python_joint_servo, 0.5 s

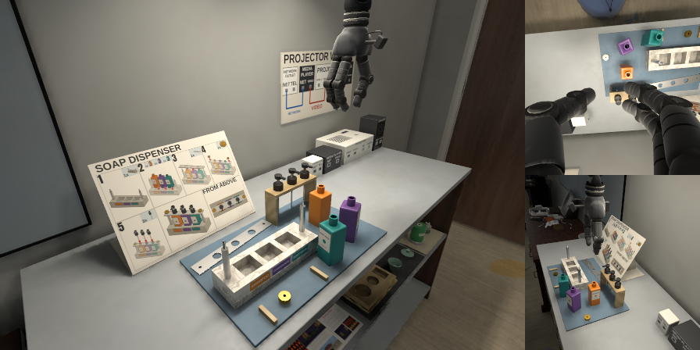R joints 138 4 -111 92 -70 47 87, 676 151 1204, 0 0 -100, 0 100 0, 42, tips 0 -38 177, 15 27 178, -15 27 178. Torso joints 584. Base. Camera 164 751 1341, 77 -48 -42, -54 -84 -3
arm.servo_j([2.416, 0.068, -1.945, 1.610, -1.230, 0.829, 1.526])
arm.gripper.move(0.042)
arm.move_thumb(0.000, -0.038, 0.177)
arm.move_index(0.015, 0.027, 0.178)
arm.move_middle(-0.015, 0.027, 0.178)
torso.move(0.584)
base.move(0.000, 0.000, 0.000)

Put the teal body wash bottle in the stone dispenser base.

arm.servo_j([2.416, 0.063, -1.945, 1.607, -1.231, 0.830, 1.526])
arm.gripper.move(0.024)
arm.move_thumb(0.000, -0.023, 0.175)
arm.move_index(0.015, 0.020, 0.177)
arm.move_middle(-0.015, 0.020, 0.177)
base.move(0.000, 0.093, 0.002)
